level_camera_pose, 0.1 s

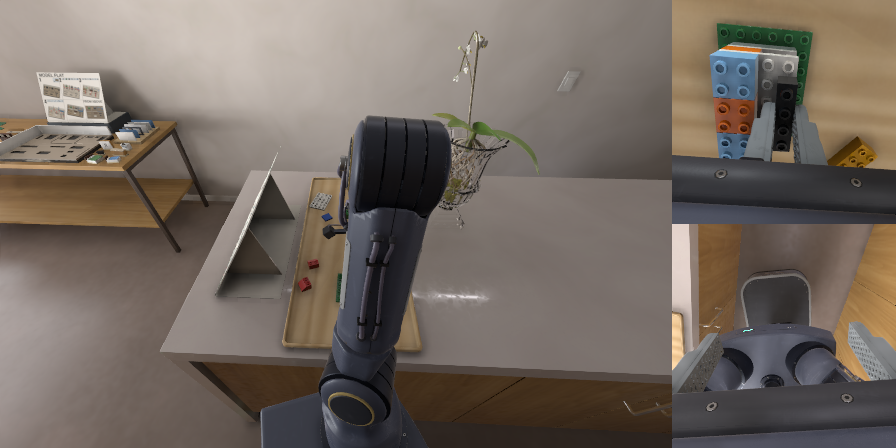R 404 234 -62, 0 100 0, 24 0 -97, 110. L 67 597 443, 0 100 0, 7 0 100, 14. Base. Head 76 44. Camera 680, 0 70 72, 100 0 0
R601559235500600500524500403110 L517649361500600500507500600014 B500500500 E500500

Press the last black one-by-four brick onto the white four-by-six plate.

R601559234 L517653360499600500507500600000
